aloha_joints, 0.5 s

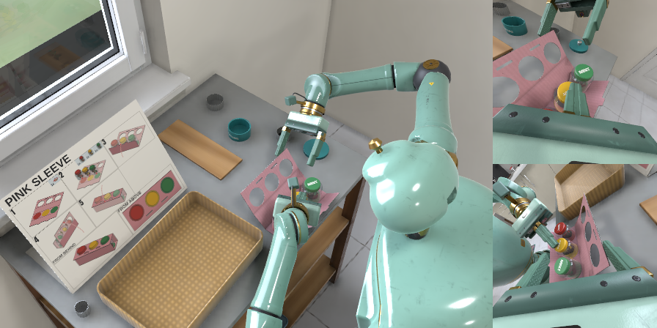R joints 28 91 -30 103 -54 77 -92, 431 -346 112, 8 84 -54, 88 -32 -36, 102. L joints 62 -2 -75 102 -153 62 -12, 379 -247 78, 7 -84 -53, -100 -7 -1, 0. Torso joints 198. Base. Camera 243 558 1189, 22 -60 -77, -94 -34 -1
[1.077, -0.028, -1.307, 1.785, -2.675, 1.081, -0.208, 0.00, 0.489, 1.583, -0.527, 1.791, -0.940, 1.352, -1.603, 0.93, 0.198, 0.000, 0.000, 0.000]

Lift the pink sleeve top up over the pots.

[1.079, -0.034, -1.322, 1.759, -2.673, 1.096, -0.212, 0.00, 0.548, 1.901, -0.754, 2.046, -0.586, 1.181, -1.766, 0.93, 0.197, 0.000, 0.000, 0.000]
